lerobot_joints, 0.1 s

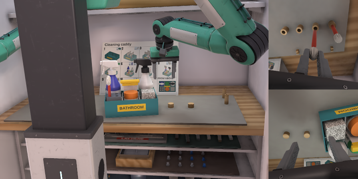R joints -2 39 -33 125 22 -85 35, 398 -230 982, 26 5 -96, -17 99 0, 64. L joints 7 24 -4 102 27 -94 -9, 536 348 984, 20 -7 -98, 31 95 0, 17. Torso joints 908. Base. Camera -858 -316 1287, 95 16 -28, 15 -99 -5
{"right_j1.pos": -2.1, "right_j2.pos": 39.3, "right_j3.pos": -32.8, "right_j4.pos": 124.8, "right_j5.pos": 22.2, "right_j6.pos": -85.2, "right_j7.pos": 35.4, "right_grip.pos": 59, "left_j1.pos": 6.9, "left_j2.pos": 23.7, "left_j3.pos": -4.3, "left_j4.pos": 101.6, "left_j5.pos": 27.1, "left_j6.pos": -93.7, "left_j7.pos": -9.1, "left_grip.pos": 15, "t1.pos": 907.9, "forward.pos": 0.0, "left.pos": 0.0, "turn_left.pos": 0.0}

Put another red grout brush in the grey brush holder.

{"right_j1.pos": -2.2, "right_j2.pos": 39.3, "right_j3.pos": -32.8, "right_j4.pos": 124.9, "right_j5.pos": 22.2, "right_j6.pos": -85.1, "right_j7.pos": 35.4, "right_grip.pos": 59, "left_j1.pos": 7.1, "left_j2.pos": 23.0, "left_j3.pos": -6.2, "left_j4.pos": 107.5, "left_j5.pos": 26.9, "left_j6.pos": -98.6, "left_j7.pos": -6.8, "left_grip.pos": 12, "t1.pos": 907.8, "forward.pos": 0.1, "left.pos": 0.0, "turn_left.pos": 0.0}
